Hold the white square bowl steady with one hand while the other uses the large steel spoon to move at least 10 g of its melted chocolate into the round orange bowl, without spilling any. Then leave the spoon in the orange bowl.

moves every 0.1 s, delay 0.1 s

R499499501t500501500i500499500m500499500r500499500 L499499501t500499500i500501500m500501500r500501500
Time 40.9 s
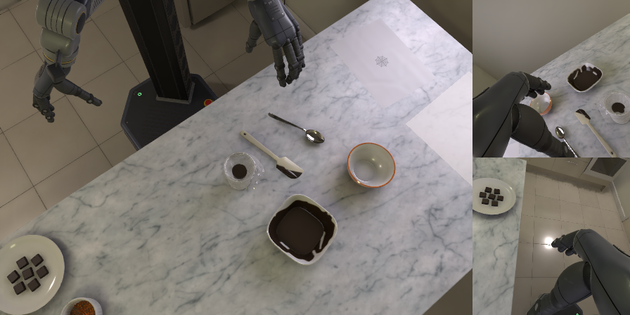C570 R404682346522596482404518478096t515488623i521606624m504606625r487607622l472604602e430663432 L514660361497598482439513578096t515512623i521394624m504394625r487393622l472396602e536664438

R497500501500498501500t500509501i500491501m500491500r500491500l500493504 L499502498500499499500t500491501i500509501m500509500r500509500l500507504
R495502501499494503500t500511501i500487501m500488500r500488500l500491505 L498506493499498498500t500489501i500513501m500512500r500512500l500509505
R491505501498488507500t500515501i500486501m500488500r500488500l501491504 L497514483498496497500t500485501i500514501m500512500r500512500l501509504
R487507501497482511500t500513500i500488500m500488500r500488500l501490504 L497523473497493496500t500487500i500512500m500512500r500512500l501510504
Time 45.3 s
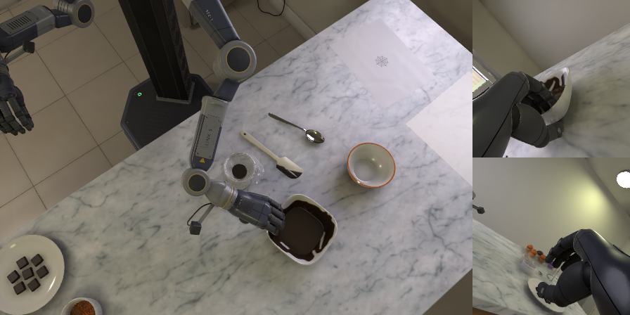C570 R366704347536564433530424443032t515524624i521570625m504571625r488571622l472573609e371722455 L519737287547586481421551533025t515472624i521433625m504432625r488432622l472430609e497683379

Lt500498501i500504501m500505500r500505500l500505500
L499499501499501500500t500497501i500499500m500505500r500505500l500505500
Lt500497500i500499500m500505500r500505500l500505500
Lt500495500m500505500r500505500l500503500
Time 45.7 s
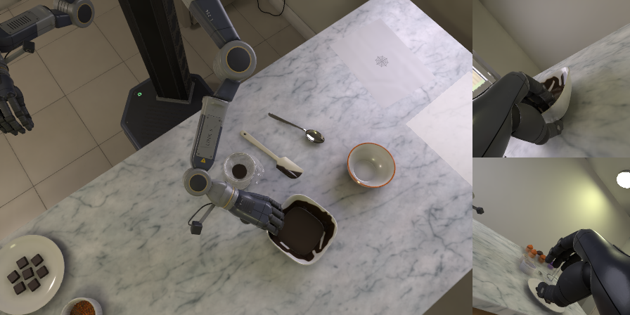C570 R366704347536564433530424443032t515524624i521570625m504571625r488571622l472573609e371722455 L519738287547586480421551534017t515469625i521435626m504438625r488438622l472436609e497684379

Lt500495500m500505500r500505500l501500500
Lt500495500m500503500r500500499
Lt500495500m500500499r500499499
Lt499495500
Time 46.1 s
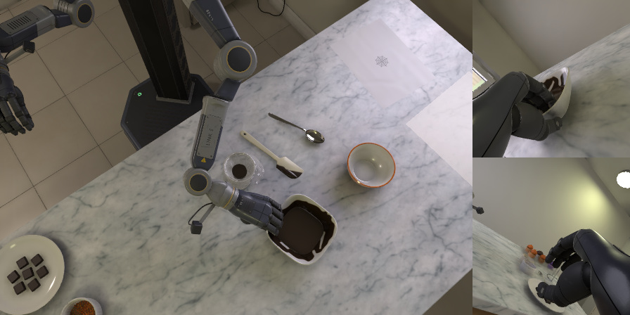C570 R366704347536564433530424443032t515524624i521570625m504571625r488571622l472573609e371722455 L519737287547586480421551534010t516463625i521435626m504441626r487440622l473436609e497684379

Lt499495500m500500499
Lt500498498i500503499m500502499
Lt501491496i500507498m500505499r500501500l500501500
Lt502483492i500512497m500507498r500502499
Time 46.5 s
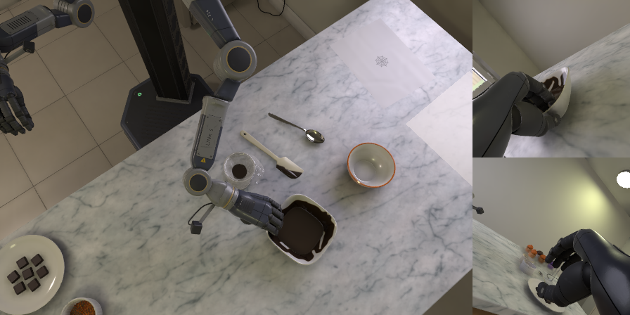C570 R366704347536564433530424443032t515524624i521570625m504571625r488571622l472573609e371722455 L519738287547586480421551534005t515458624i521436625m504441625r487439621l473436609e497684379

Lt502480491i499513496m500507497r500503499l500502500
Lt502480490m500507497
hold
Lt502479490i500513496m501508497l500502499
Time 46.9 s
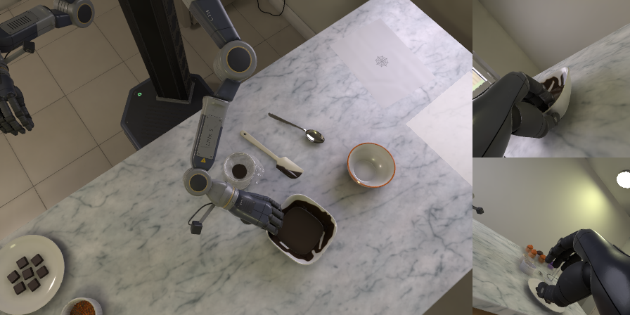C570 R366704347536564433530424443032t515524624i521570625m504571625r488571622l472573609e371722455 L519738287547586480421551534000t516456623i520438625m503442625r487440621l473437610e497684379

Li500513495m501508496
L496498501
L493498500t502478489l500501500
L488498499500501500500
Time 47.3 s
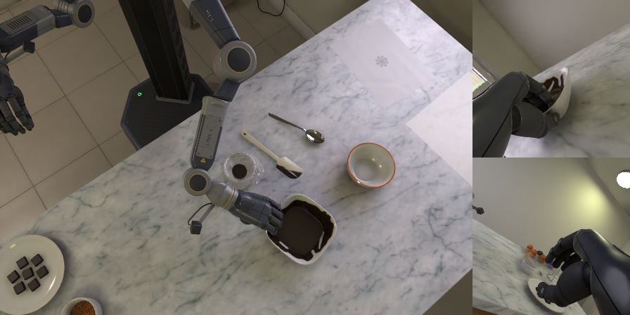C570 R366704347536564433530424443032t515524624i521570625m504571625r488571622l472573609e371722455 L519738287547586480421551534000t516456623i520438625m504443625r487441621l473437609e497684379

L484498498500502500500t501484493i500509497m500506498
L478498498500504500500t501485493
L474498498500504499500i500510497
L468499497500504499500t500485493e488499493
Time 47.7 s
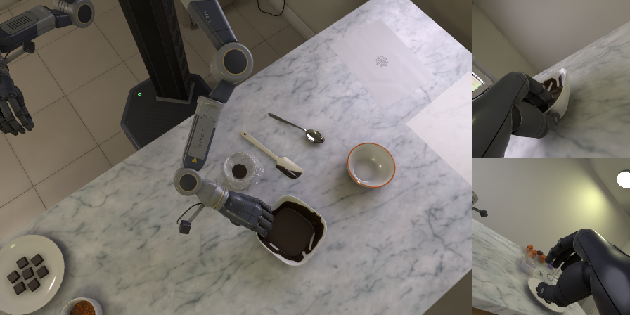C570 R366704347536564433530424443032t515524624i521570625m504571625r488571622l472573609e371722455 L511738286546586478422551537001t516456623i520438625m504443625r487441621l473438609e495684378

L464499496500505500500e487498492
L461498497500505500500t500483492i500511496m501506497
L460499498500504500500t501481491i500513496m501507497l500501500
R499500502 L460499500500503500500t501479490
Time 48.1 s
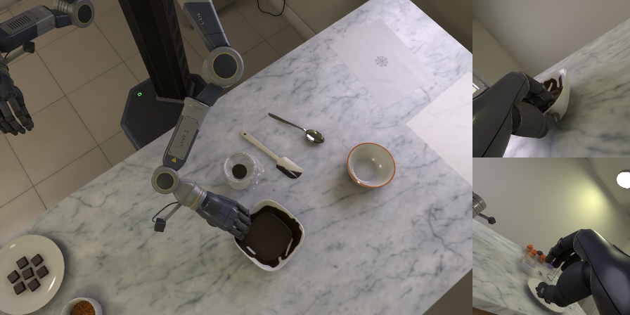C570 R366704347536564433530424443032t515524624i521570625m504571625r488571622l472573609e371723455 L495738284545586475426552542001t516456623i521438625m504443625r487441621l473438609e489684375

L461498502500502500500t501478489i500514495m500507496
L461498504
L461499505500501500500e479497493
L462499507
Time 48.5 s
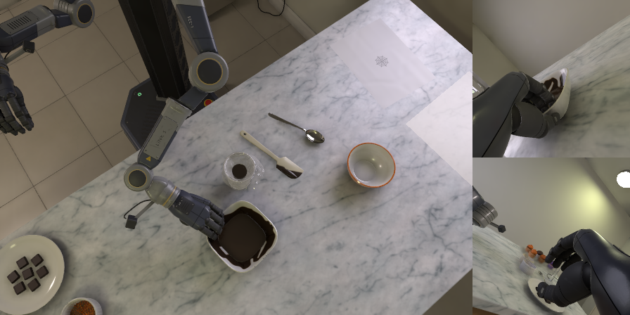C570 R366704347536564433530424443032t515524624i521570625m504571625r488571622l472573609e372722455 L481738285545586474427552544000t516456623i521438625m504443625r487441621l473438609e481686373

L462498510
L463498512
L463499514
L464499516
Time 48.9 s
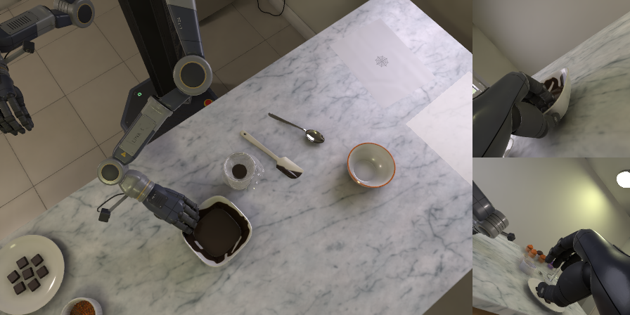C570 R366704347536564433530424443032t515524624i521570625m504571625r488571622l472573609e372722455 L462738289545586474427552544000t516456623i521438625m504443625r487441621l473438609e472686371

L465498518t500479490i499513496l500502500
L467498520
L468499521e484500500
L472499520t499485493i500509497m501506498
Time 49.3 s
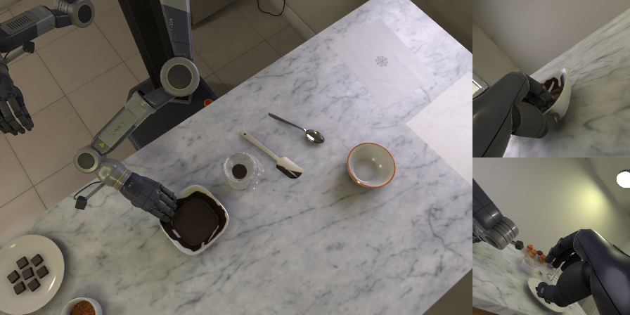C570 R366704347536564433530424443032t515524624i521570625m504571625r488571622l472573609e372722455 L448738297544586474427552544000t516456623i521439625m503443625r487441621l473438610e464687371

L476499518t499484493l501503499
L481499515t500481491i500511496m501507497
L485499512t500478489i500512495
L490499509l500502500
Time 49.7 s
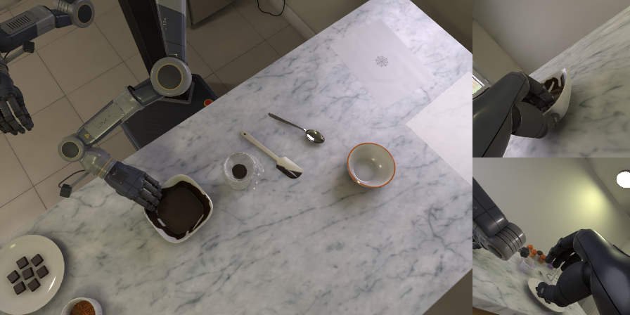C570 R366704347536564433530423443032t515524624i521570625m504571625r488571622l472573609e372722455 L438738304544586473427552544001t516456623i521439625m504443625r487441621l473439609e459688372

L494499506t499485493i500509497m500505497l500501500
L497499504t500494498i500503499m500502499r500501500l500501500
Lt500501500i500499500m500499500r500499500l500500499
Lt500502500i500498500m500498500r500498500l500498500
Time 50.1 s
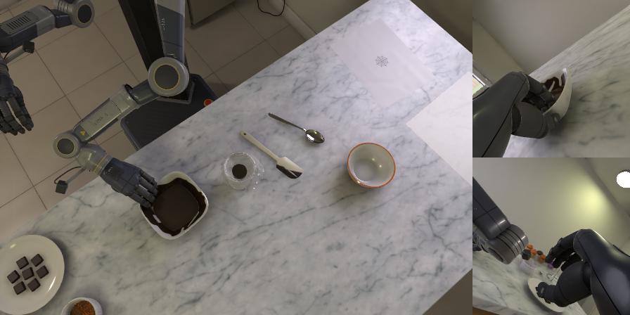C570 R366704347536564433530424443032t515524624i521570625m504571625r488571622l472573609e372722455 L436738306545586474427552544002t516457623i521438625m504443625r487441621l473438610e457688372

L500499501t500503500i500497500m500497500r500497500l500497500
Lt500504500i500496500m500496500r500496500l500496500
Lt499515501i500488500m500489500r500489500l500491500
Lt499515501i500491500r500492500
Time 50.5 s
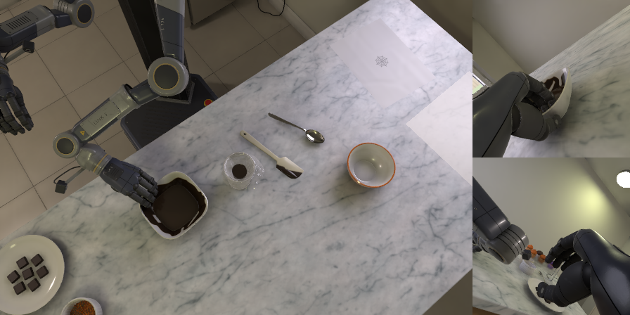C570 R366704347536564433530423443032t515524624i521570625m504571625r488571622l472573609e372722455 L435738306545586474427552544010t516461623i521434625m504438625r487437621l473434609e457688372

Lt499512501i500496500
Lt500506500i500503500
hold
hold
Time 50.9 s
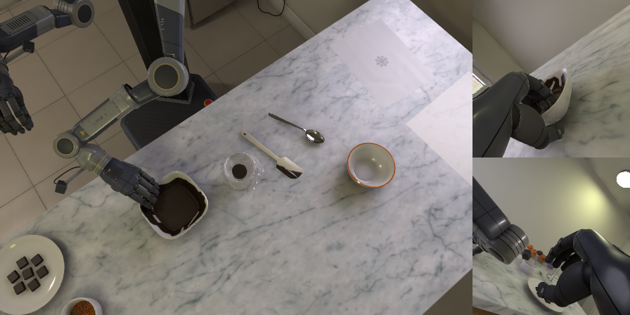C570 R366704347536564433530423443032t515524624i521570625m504571625r488571622l472573609e372722455 L435738306545586474427552544031t515475624i521428625m504430625r487430621l473427609e457688372

hold
L499495501
L497490502
L497481503500501500500
L499472504500502500500
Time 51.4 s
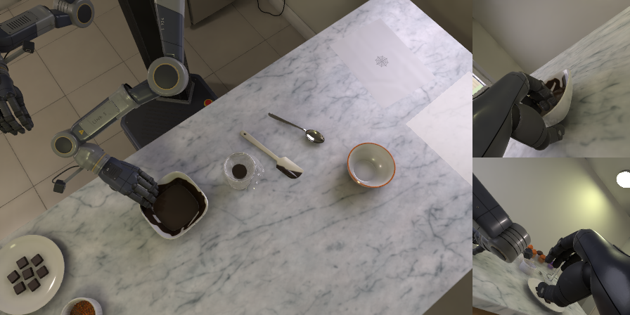C570 R366704347536564433530423443032t515524624i521570625m504571625r488571622l472573609e372722455 L435736306544586474427552544031t515476624i521430625m504430625r487430621l473427609e457688372

L506463507500504501500e523488493
L513458509500506501500e533483492
L515466508499506500500e531459484
L516478508500503499500e523452483
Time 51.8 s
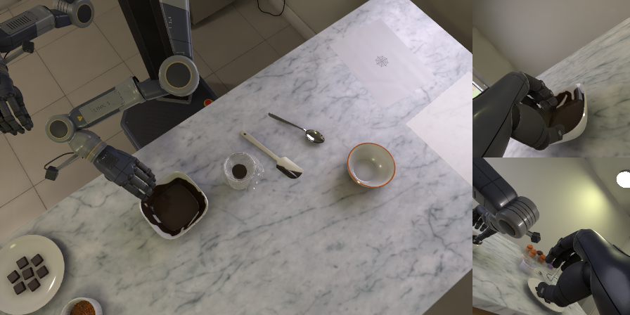C570 R366704347536564433530423443032t515524624i521570625m504571625r488571622l472573609e372722455 L436723308542586471429551548031t515476624i521430625m504430625r487430621l473427609e467683369

L516484508501501499500e519465491
L514485508501502500500e517475496
L513484508500502500500e517476498
L514485508500502500500e515479499
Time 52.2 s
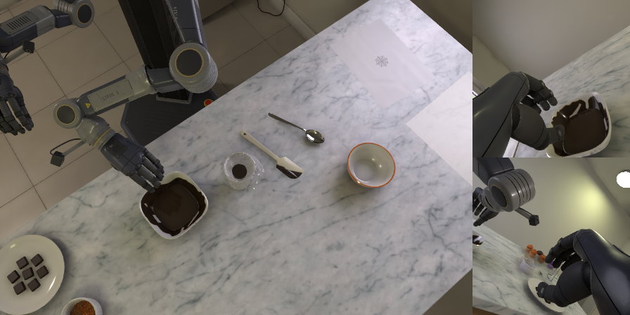C570 R366704347536564433530423443032t515524624i521570625m504571625r488571622l472573609e372722455 L442713311541586469432552552031t515476624i521430625m504430625r487430621l473427609e476666364

L513486508500502500500e516482501
L509491506
L503496503
hold
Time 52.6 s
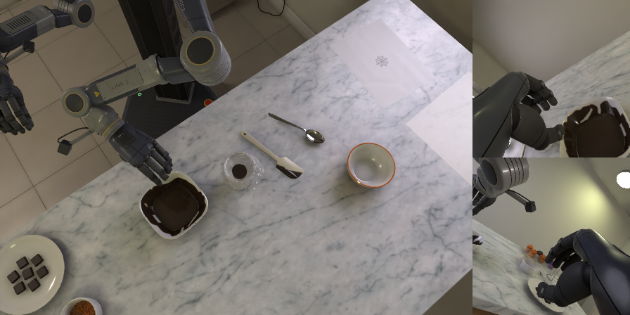C570 R366704347536564433530423443032t515524624i521570625m504571625r488571622l472573609e372722455 L448707314540586467433552554031t515476624i521430625m504430625r487430621l473427609e483659364

hold
Lt500501501i500499501
L500499501t500508502i499491502m500509495r501503499l500501500
Lt500520502i497478502m501521480r501519487l502512496
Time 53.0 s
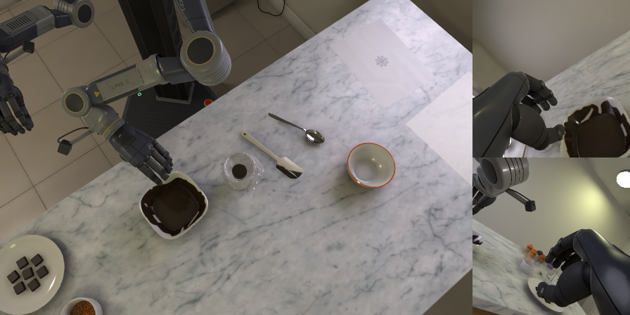C570 R366704347536564433530424443032t515524624i521570625m504571625r488571622l472573609e372722455 L448707314540586468433552554031t515476624i521430625m504430625r487430621l473427609e483659364

Lt500529499i495471499m501524464r502528470l505527483
Lt500528497i495475496m501515462r502524454l506533462
Li498486497m501507474r502511461l503521459
Li498495498m501502489r501502477l501506471
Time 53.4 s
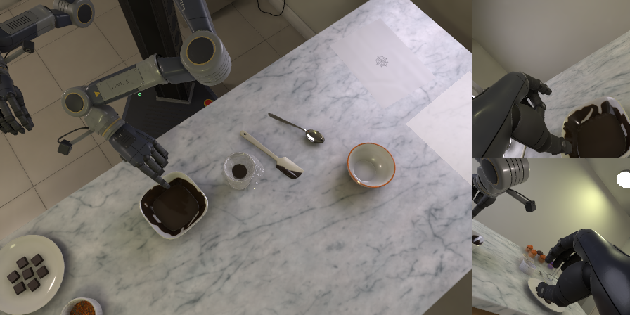C570 R366704347536564433530423443032t515524624i521570625m504571625r488571622l472573609e372722455 L448707314540586468433552554062t515504625i517399626m505455590r489458590l478456591e483659364

Li499497499m501501494l500499487
Lm500500495r500500497l500499496
Lt500499500i500503501l500499498
L505499502t500491502i500512502
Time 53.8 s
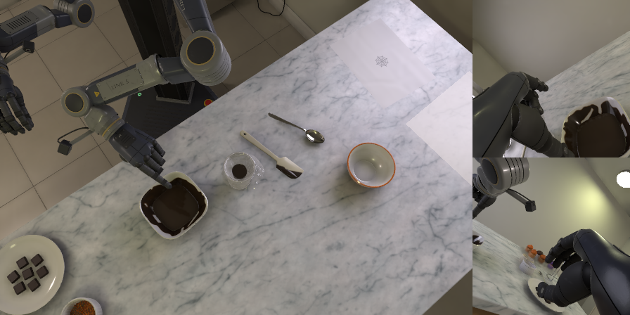C570 R366704347536564433530423443032t515524624i521570625m504571625r488571622l472573609e372722455 L448707314540586468433552554072t515512623i515394624m506457576r490460567l479462561e483659364

L512498504t500485501
L525497509t500485498i500513497
L539497514t500489495i500511491e536493514
L549498518t500490489i500513484e545491521
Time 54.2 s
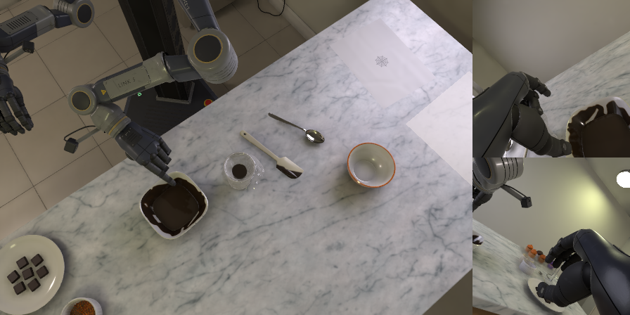C570 R366704347536564433530423443032t515524624i521570625m504571625r488571622l472573609e372722455 L454706315540586468433552554051t515498624i515408625m506457574r490460566l478461560e488659366

L554499523t501490485i501511486e549491528
R504500500 L555501527t501490487i501510491e549491534
R509502498e510498498 L554504530t501488492i501510497e546490539
R519504494e523495495 L551506531500497502500t501490497i502511499e540492540
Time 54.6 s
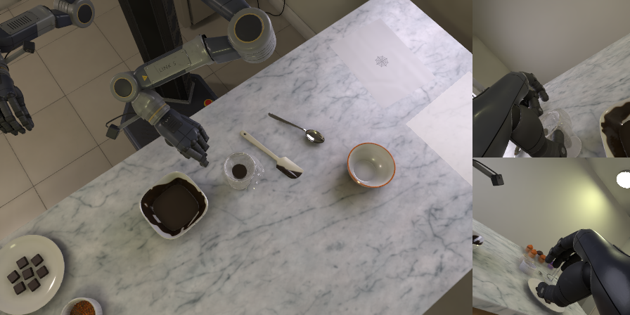C570 R367704347536564433530423443032t515524624i521570625m504571625r488571622l472573609e372722455 L477706324540586467433552554029t516485609i516424608m506457574r490460566l478461560e509655377

R530505490e530493495 L549507532500492504500t501489499i500505500e534497541
R539507486 L545508531500485506500t501493500i501504500e527503537
R543509483 L540509529499478509500t500502500i501503499m500500499r500500499l501500499e520510532
R545510482 L535510527498474511500i500502500m500499500r500499500
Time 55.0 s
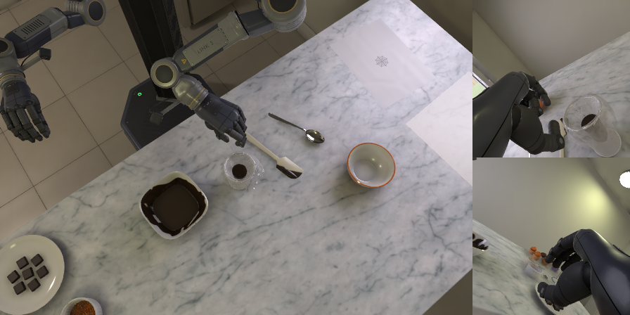C570 R377706343536564433530423443032t515524624i521570625m504571625r488571622l472573609e382720454 L497709336539587470427549548013t517473606i517433608m506457574r490460566l478461560e525653395

R544510482 L531511525497472512500t500500501
R543511481499498500500 L530512524496471512500t500497500m500500501
R543512481499494500500 L529513525494472511500t500496500e506520526
R542514480499491499500 L527515525493472510500t500496498i501505498m500500499r500500499e505519527
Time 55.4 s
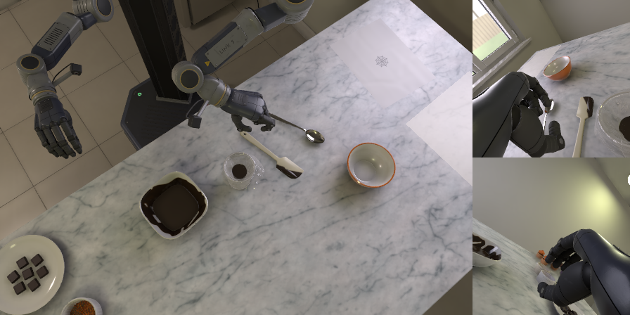C570 R399711333537564433531424444032t515524624i521570625m504571625r488571622l472573609e389717452 L514715348531593482406533508013t517473607i517435608m506456574r490459566l479461559e531662407

R541515480498488498500 L526517525492471510500t501492497i502510496m500500497r500500497l500500498e502522527
R540516479498485498500 L525519524491471509500t500498499i500502499m500499500r500501500l499500500e500524528
R539518479498485498500 L523522524490472508500t500502501i499496502m500500502r500500501l500500501e497525527
R536519480498487498500 L520525522489472507500m500500502e495525525
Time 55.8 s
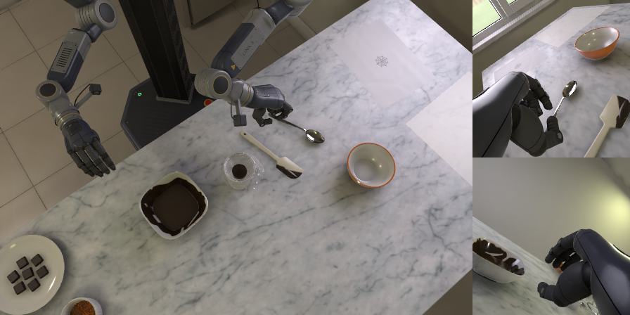C570 R416717325547563439538422450032t515524624i521570625m504571625r488571622l472573609e394714439 L525722357524596483407518469003t518468605i519441605m506457572r490459564l479461558e532671420

R531520482498489498500 L517528520488472505500t500502501e492526522
R523517486499493499500 L513529517488473504500
R514512491 L509529513489475503500
R507507496500499500500 L506524509491480501500
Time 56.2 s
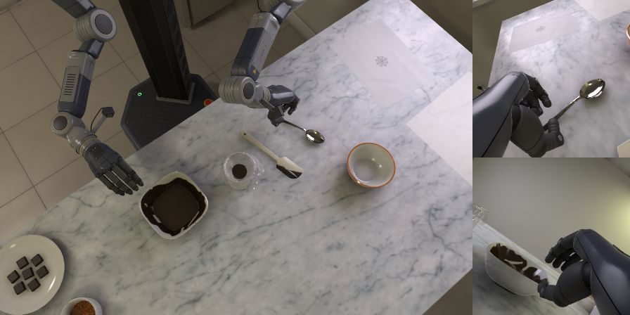C570 R433726315560561447545420460032t515524624i521570625m504571625r488571622l472573609e397708425 L534736366523594476431498428009t517471606i518436608m506457574r490460566l479461560e529683430

L503516506494487501500
L501508503497493500500
L499503502
L498500501500500500500
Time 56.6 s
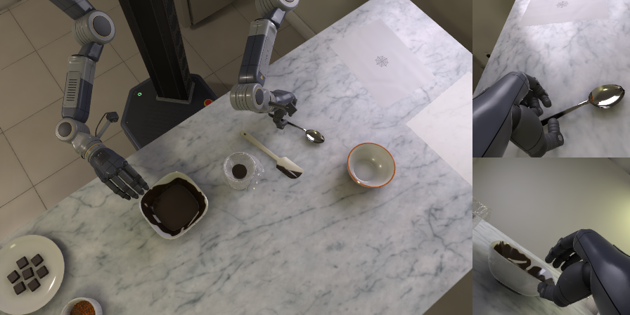C570 R435728314560561448546420460032t515524624i521570625m504571625r488571622l472573609e397707423 L537744368527592473448490415009t517471606i518436608m506457574r490460566l479461560e525690433

hold
hold
R500501500 L500501500
R502504499t500501500i500499500m500499500r500499500l500499500 L500506499e501499497
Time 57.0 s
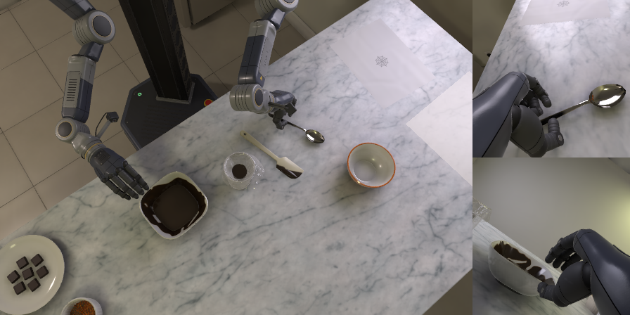C570 R435728314560561448546421460032t515524624i521570625m504571625r488571622l472573609e397707423 L536744368527592473449490415009t517471606i518436608m506457574r490460566l479461560e525690433

R503508497 L500510498500501500500
R505511495r500499500 L500511499
R505512495t500503500i500498500m500499500r500498500l500498500 L499509500
R504511497t500509498i500495499m500498499r500498500l500498500 L499506501
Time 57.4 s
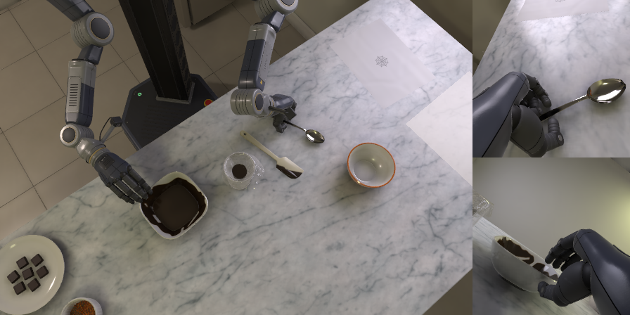C570 R437732311560561448546420460030t515525624i521570625m504570625r488570622l472572609e396706420 L537749368527592473448490415009t517471606i518436608m506457574r490460566l479461560e525691432

R502508498t500503500i500498500m500499500l500498500 L499502501
R501505499t500507498i500496499m500497499r500496500l500496500
R501503500t500501501i500497501m500496501r500495500l500495500
Ri500496500m500496500r500495500l500495500
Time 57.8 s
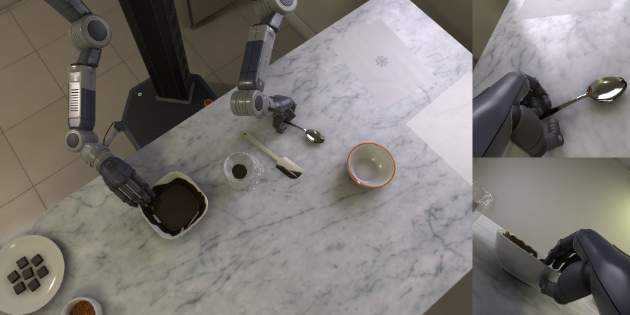C570 R438736310560561448546420460022t515530624i521566625m504568625r488567622l472570609e396705418 L537749368527592473448490415009t517471606i518436607m506457574r490460566l479461560e524691432

Rt500500501i500496500m500496500r500495500l500495500
R499500501t500503500i500494500m500495500r500499500l500495500 Li499499501
R499500501t500504500m500495500r500500499l500495500 Li499498501
Rt500504500i500495500m500495500l500495500
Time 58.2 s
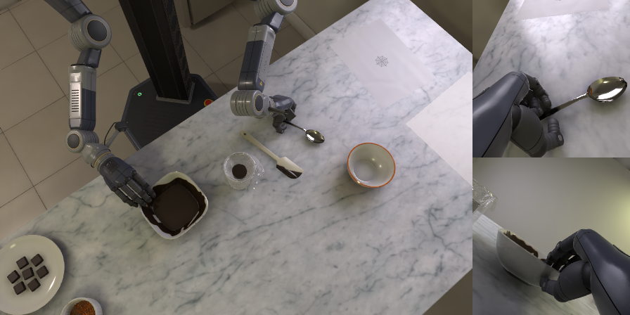C570 R438736310560561448546420460013t515533624i521560626m504562625r487564622l472562609e396705417 L537749368527592473448490415009t517471606i518436607m506457574r490460566l479461560e524691432

Rt500504500i500494500m500495500l500495500
Rt500499500i500494500m500495500l500495500 Li499498502
Ri500494500m500495500l501495500
Rm500495500
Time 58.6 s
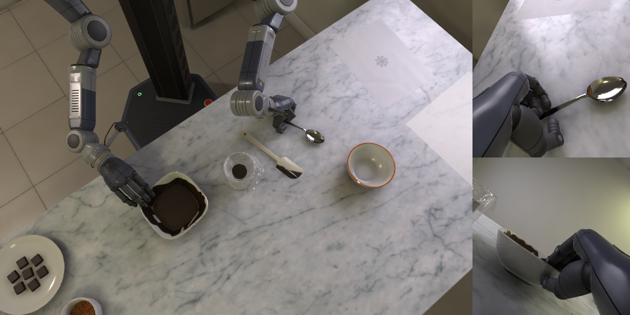C570 R438736310560561448546421460005t515535625i521554626m504556625r488565622l472557609e396705417 L537749367527592473448490415009t517471606i518436607m506457574r490460566l479461560e524691432

Rt500505499i500497499m500500499l500495500
Rt501512497i499493497m500499499
Rt502518494i499491496m500498498r500499500
Rt501514495i499494497m500499499
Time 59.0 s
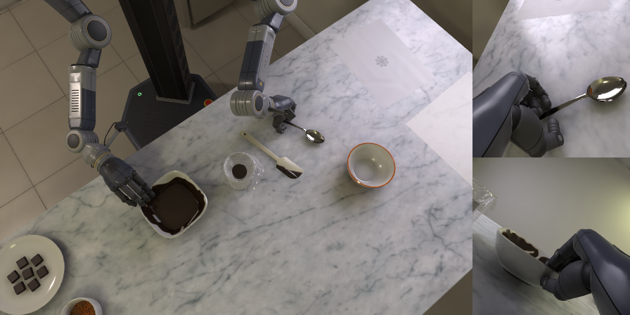C570 R438736310560561448546421460004t515534625i521551626m504553625r488564621l472551609e396705417 L537749367527592473448490415009t517471606i518436607m506457574r490460566l479461560e524691432

Rt502513496i500496498 Li499498502
R500498501499500499500t501511497i500498498m500501500
Rt502513496i500497498
Rt502510497i500498498
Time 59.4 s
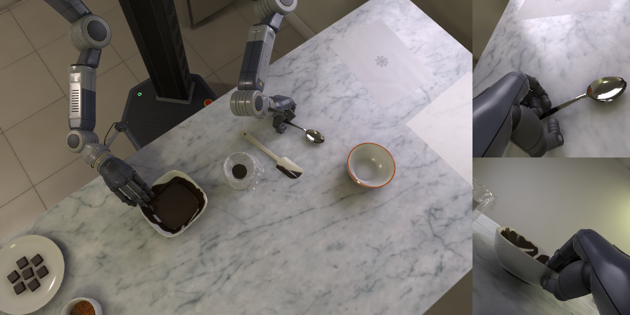C570 R438736310560561448546420460003t515534625i521550626m504553624r488563621l472550609e396705417 L537749367527592473448490415009t517471606i518436608m506457574r490460566l479461560e524691432

Rt502511497i500498499
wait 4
Li499497502
R500498502
hold
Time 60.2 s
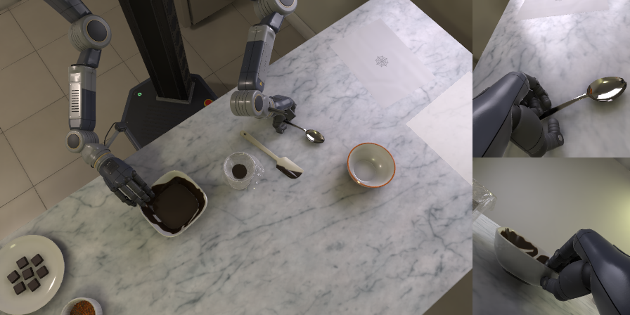C570 R438736310560561448546420460004t515534625i521551626m504553624r488563621l472550609e396705417 L537749367527592473448490415009t517471606i518436608m506457574r490460566l479461560e524691432

hold
hold
L498501500
L498500498t500496500i500503501
L497500498t500495500i500505500
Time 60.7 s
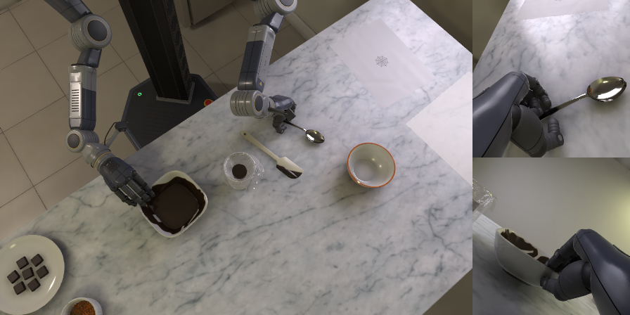C570 R438736310560561448546420460004t515533625i521551626m504553624r488563621l472550609e396705418 L537749367527592473448490415010t517471606i517435608m506457574r490460566l479461560e524691432

L497500498i501506499
L498500499i501506499
Li501505500
Rt502512496 Lt500499500i500505500
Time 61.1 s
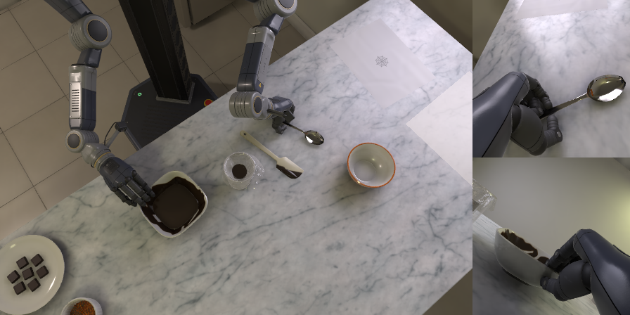C570 R438736310560561448546420460004t515533625i521551626m504553624r488563621l472550609e396705418 L536749366527592473448490415003t517466606i518439608m506457574r490460566l479461560e524691431

Rt502514496i499496498m500499500 Lt500498500i500505500
Rt502511497i499498498m500500501 Lt500501500i500501500
Lt501496497i501505496m500500499r500500499l500500499
Lt501489493i502511492m500500497r500500497l500500497
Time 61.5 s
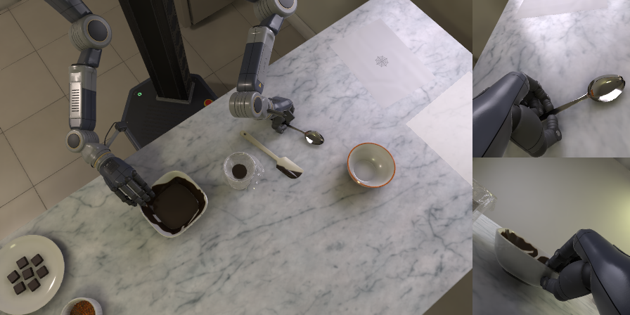C570 R438736310560561448546420460004t515534624i521551626m504553624r488563621l472550609e396705418 L536749366527592472448490415000t517465607i519444609m506457574r490460566l479461560e524692431

Lt502484491i503514490
Lt502487493i501511494m500500497r500500497l501500497
Lt502486493i499510495m500500497r500500497l501499498
Ll501499498
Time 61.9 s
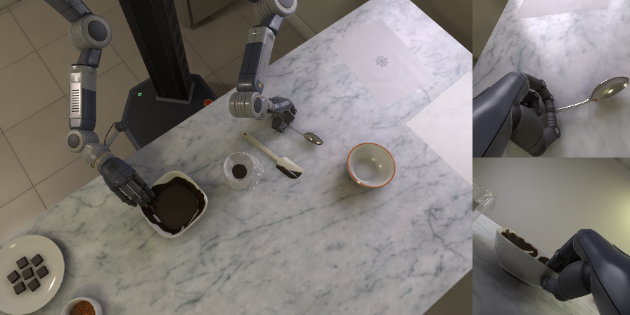C570 R438736310560561448546420460004t515533624i520551626m504553625r488563621l472550609e396705418 L536749366527592473448490415000t517461604i521449605m506457570r490460563l479461557e524692431

Lt502490495i501508497m500500497r500500497l500500498
Lt502492496i501506498m500500497l500500498
Lt502494497i500504499m500500497r500500497l500500498
Lt501495497m500500497l500499498
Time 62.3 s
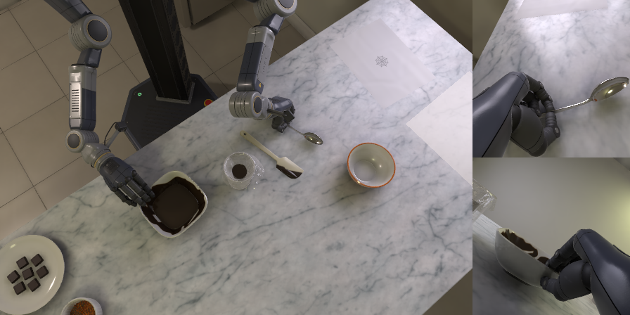C570 R438736310560561448546420460004t515533624i520551626m504553625r488563621l472550609e396705418 L536749366527592472448490415000t517461605i521449606m506457567r491460560l479460554e524691431

R499499501501500500500 L500498501m500499498r499499498l500499498
R499498501502500501500 L499495501t501495498m500499498
R500498500502500502500 L499487501t502493497i501506497m500499499l500499499
R500498500502500502500 L500479501499500501500m500499499r500499499e505491500
